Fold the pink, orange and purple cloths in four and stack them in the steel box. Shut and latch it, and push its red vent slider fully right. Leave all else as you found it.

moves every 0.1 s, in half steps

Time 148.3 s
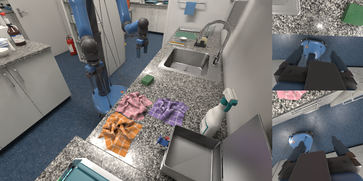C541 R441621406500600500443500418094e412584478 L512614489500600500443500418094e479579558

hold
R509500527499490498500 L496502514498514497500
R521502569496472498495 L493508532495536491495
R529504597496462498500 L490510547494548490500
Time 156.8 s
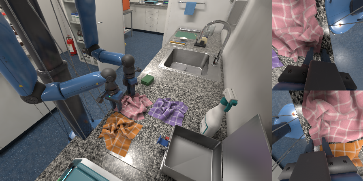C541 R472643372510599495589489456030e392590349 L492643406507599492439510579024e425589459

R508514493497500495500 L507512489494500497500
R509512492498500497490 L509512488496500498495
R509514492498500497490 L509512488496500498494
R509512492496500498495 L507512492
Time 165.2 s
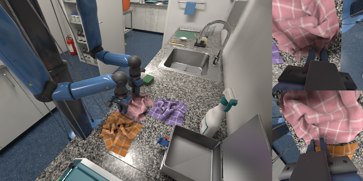C541 R481643366500600500590500456018e403590351 L500643404504600496431505573020e433590453

R502504499500500500490
L502506499500500500490
R502506499
L502504499
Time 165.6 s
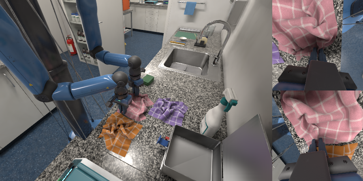C541 R482643366500600500590500456011e403590351 L500643404504600496431505573010e433590453

hold
R502504499500500500494 L502504499500500500495
R503504498500500500494 L502504496500500500495
R502506499
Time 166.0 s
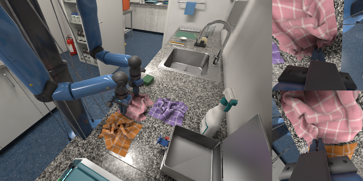C541 R482643366500600500590500456008e403590352 L500643404504600496431506573003e433590452

hold
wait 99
R502504499
R502494499 L500494500501500502500
R500476500499500498500 L500476500
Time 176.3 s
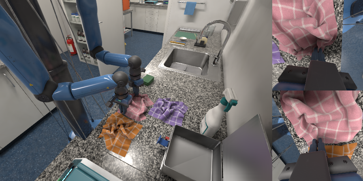C541 R482643366500600500590500456008e404590352 L500643404503600496431505573003e434590452

R500464500498500497500 L502464499502500503500
R500462500 L500462500504500502500
R500474500499500498500 L498472501
R500488500
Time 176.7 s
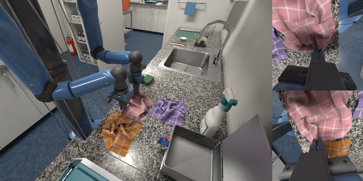C541 R482636366502600499590497456008e403590352 L500636404502600498431503573003e435590451

L500498500
hold
hold
hold
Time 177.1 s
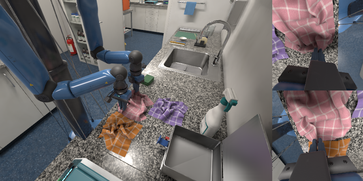C541 R482635366502600499590497456008e403590352 L500635404502600498431503573003e435590451

hold
hold
R521466488 L529466502501484502500
R542430478 L560430504500470500500
R554418473495500491500 L572418504495466491500
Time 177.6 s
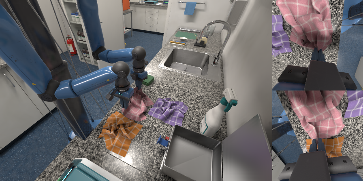C541 R486628363503600499590497456008e409589352 L506628404502600498424503564003e441590447

R555420475490500483500 L570420505490466483500
R552420479489500477500 L568420505487470478500
R549418481488500475500 L563422505484478477500
R548418484486500476500 L559424503486488476500
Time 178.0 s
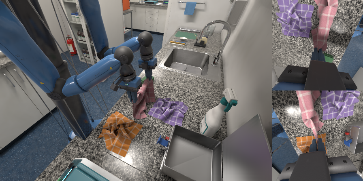C541 R499610358519598491588479457008e417588353 L522610405518598490413521545003e448589444

R551420489486500476500 L557428499488496475500
R556420488489500477500 L561430497489500477500
R556424488491500480500 L559434498491500480500
R549438488494500485500 L551444496493500483500
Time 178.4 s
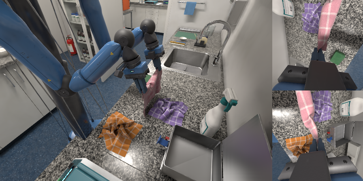C541 R510592355535592482583461459008e426585355 L535595405535592482418539541003e456588441

R538456490496500489500 L541460495496500489500
R524476490 L528478493
R510494494 L510494494
R487514505501500502500 L487514505501500502500
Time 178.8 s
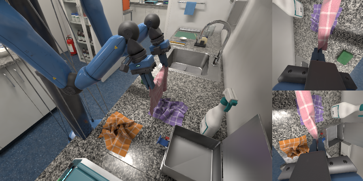C541 R516586353539590481581456460008e431583355 L541589403539590481420544540003e461586440

R462532518501500506500 L463532517502500503500
R446540527501500506500 L448540526503500505500
R437544532503500505500 L441544530501500506500
R431546533504500507500 L437544532502500508500
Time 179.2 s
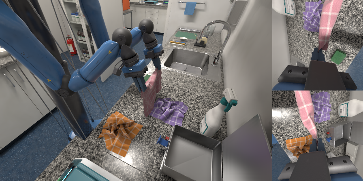C541 R506595359536592482582460459008e421587355 L531598408536592482418540541003e450589444

R431548533505500509500 L436546530505500509500
R435554531508500514500 L438552529508500514500
R437560532509500520500 L440558528508500518500
R437564532510500522500 L441560530510500522500
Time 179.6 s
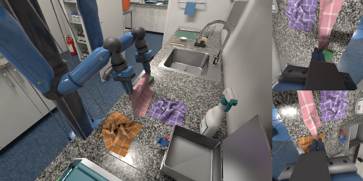C541 R491606366526596487586471458008e409589354 L517609415526596487414530543003e437590450

R436566533510500522500 L441560530510500522500
R435564531510500522500 L441560530510500522500
R435564531510500522500 L439560531510500522500
R435562531513500522500 L439556531512500521500
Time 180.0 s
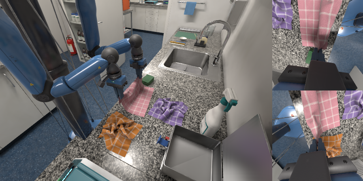C541 R477621373510599494589488456008e400590352 L504623422510599494411512544003e428590453

R441556530512500521500 L441552530512500521500
R456552521507500512500 L455548522506500515500
R478548510503500505500 L475544512
R510540497 L500538500
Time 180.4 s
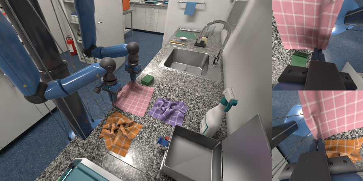C541 R467633377500600500590500455008e394590349 L495634427500600500411500545003e422589456

R535532484500500500508 L522530490500500500512
R537522483 L525520488
R525512488500500500524 L520510491500500500529
R516500491 L514498492
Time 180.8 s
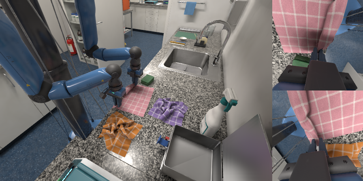C541 R474638374500600500590500455020e398590351 L499639425499600500411500545014e425590455

R514486492500500500529 L514486492499500498535
R520468491 L522470490
R532456484500500500512 L535456484500500500515
R556460470 L557458474501500502500
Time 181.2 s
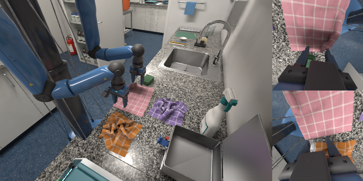C541 R479632372500600500590500455058e403590352 L504632422500600499411500545058e432590452

R575470458501500502508 L579470465502500503508
R587478451 L592478460
R589482450499500503504 L592482460501500502504
R571484459 L574484468501500502500
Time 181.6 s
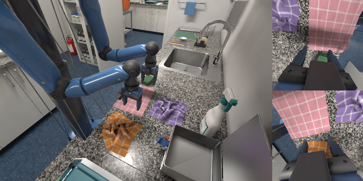C541 R497627362498600501590502456070e421587353 L523627414498600501411498545070e452589443

R548488472500500500500 L552488479
R521492485 L524492490
hold
R498498501
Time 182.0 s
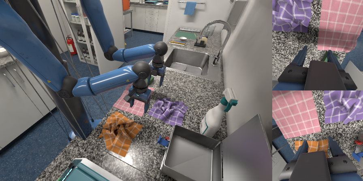C541 R503625358498600501590503456070e427585352 L530625411498600501411497545070e460587440

hold
L502500499
hold
hold
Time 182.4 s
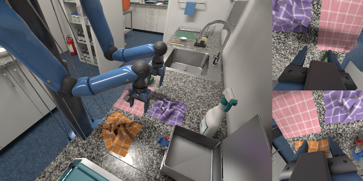C541 R504625358498600501590502456070e427585352 L530625411498600501411498545070e460587440

R507526508501494502477 L497524515501494502477
R514550515501488502460 L495550531501488502460
R517556518500488500500 L494558534500488500500
R515554514500490500500 L494556526500490500500
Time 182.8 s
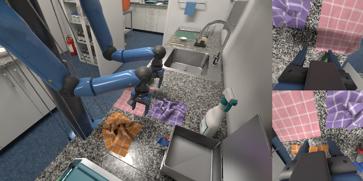C541 R506634360497600501592503462056e429584353 L529634416497600501408497539070e457588442

R508550509500494500500 L497550515500494500500
R502542503 L499544505
R500530500 L500530500
R499518498 L499518498
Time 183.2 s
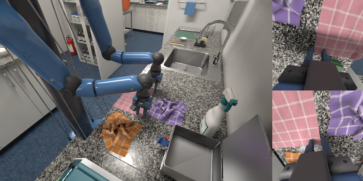C541 R507644362497600501593504464030e430584353 L529644418496600501407496536030e455588444

R499508498
L500506500
hold
hold
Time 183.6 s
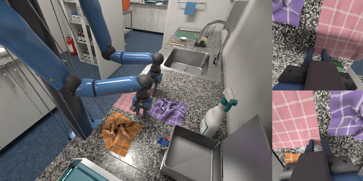C541 R507644362497600501593503464030e430584353 L529644418497600501407497536030e456588443

R497506499499500498497 L500506500499498498497
R497506499498500497488 L498506501499498498487
R496506500 L497506502499500498500
R494506501500500500480 L496508500499502498490
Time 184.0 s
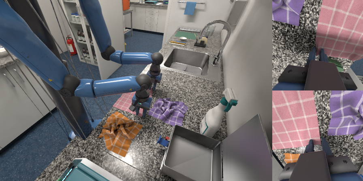C541 R507644362499600500593501464027e428584353 L528644418498600501407498535017e455588444

R494506501 L494508501
R497508502500500500494 L494508501500500500495
R494508501500500500495 L494508501501500502495
R494508501 L495508503
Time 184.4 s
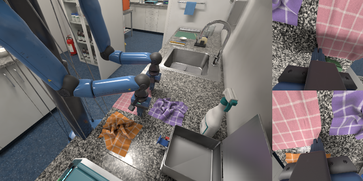C541 R506644362499600500593501464002e427585353 L527644418499600501407498536004e453589444

hold
hold
hold
hold
R496506500
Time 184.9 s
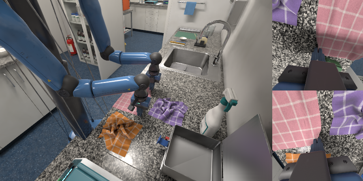C541 R506644362499600500593501464002e427585353 L527644418499600501407498536004e453589444

R496502500 L497504502
R498488501 L497488502
R498472501501500502500 L498472501
R500464500 L500464500
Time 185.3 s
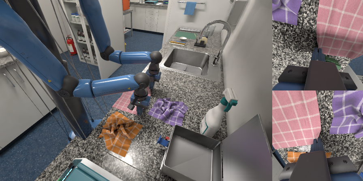C541 R505641362498600501593502464002e427585353 L527641419498600501407498536003e453589444

R500468500 L499468498
R498482501 L499482498
hold
R500500500
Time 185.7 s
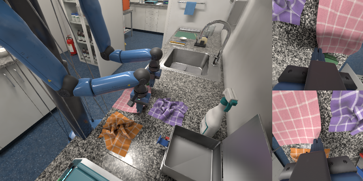C541 R505637362498600501593502464002e427585353 L527637418498600501407498536003e453589444

hold
hold
hold
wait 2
R508456493500502500500 L511456491500502500500
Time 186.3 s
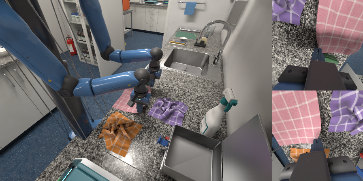C541 R505637362498600501593502464002e427585353 L527637418498600501407498536003e453589444

R515414489498504497500 L522414482498504497500
R520398486491506484500 L528398477491506484500
R517400485487506473500 L526400478487506473500
R515398486486506469500 L525398479485506467500
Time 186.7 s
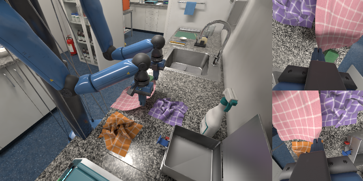C541 R509616359509599495591490461002e428584354 L533617414509599495409510539003e457588442

R515398489486506469500 L523398480485506467500
R515402486485506470500 L523400480486504469500
R516406484485504470500 L523404480486504471500
R517406485486502471500 L523408480486502471500
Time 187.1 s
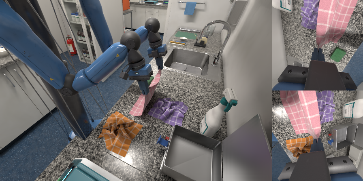C541 R512595356532593484584464460002e428584355 L537594409532593484416536540003e459587442

R516408484488502472500 L521410481488502472500
R516418484490502476500 L519418482490502476500
R517432485492502482500 L519432482492502482500
R520456486495502491500 L520456483
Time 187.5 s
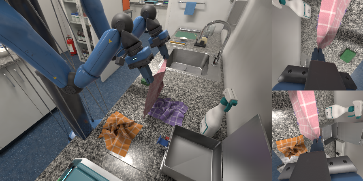C541 R516577353548585476576447462002e432583357 L542577405548585476424553538003e463586439

R519482489 L519482489
R502508499 L503508501
R478524513501500502500 L478524510501500502500
R454534524502500503500 L455534522502500503500
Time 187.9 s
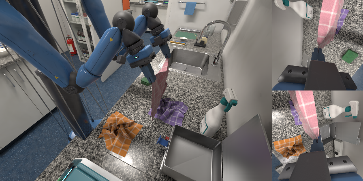C541 R516577353548585476576447462002e431583357 L542577405548585476424553538003e463586439

R440542528502500503500 L438542529502500503500
R432546530503500505500 L431546533503500505500
R431548533503500510500 L431548533504500507500
R436552533504500511500 L436552533504500511500
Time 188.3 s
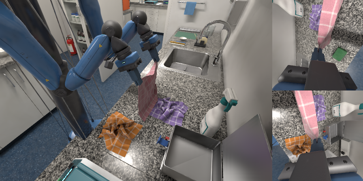C541 R502587360544587478578451461002e418588356 L528587412544587478422550539003e447590446

R437558532507500512500 L437558532505500513500
R437564532508500514500 L437562532506500515500
R435564531507500517500 L436564533509500516500
R435564531508500518500 L435564531510500517500
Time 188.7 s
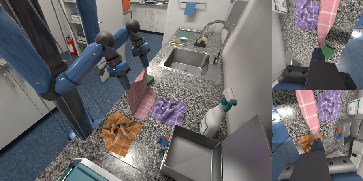C541 R488600367535592482582461459002e405590354 L514600419535592483418539541003e431590452

R435564531511500519500 L435566531509500520500
R436566533513500522500 L437566532511500523500
R437566532512500525500 L437564532512500525500
R439564531512500525500 L436564530511500523500
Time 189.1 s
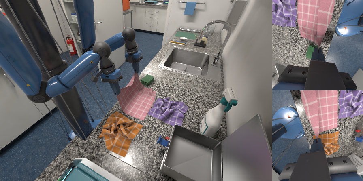C541 R474615374519598490587479456002e396590350 L500615426519598490412521544003e420589456

R436564530511500523500 L436564530511500523500
R436560533511500523500 L436560533511500523500
R439552531512500521500 L439554531510500522500
R463534517507500512500 L462536518507500512500
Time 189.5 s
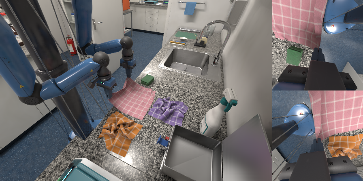C541 R460628381502600499589498455002e390590347 L486628433502600499411502545003e411586459

R492514502 L495514503
R531490486 L530490485500500500500
R562472471499500498500 L560472472498500497500
R574476464498500497500 L576474463
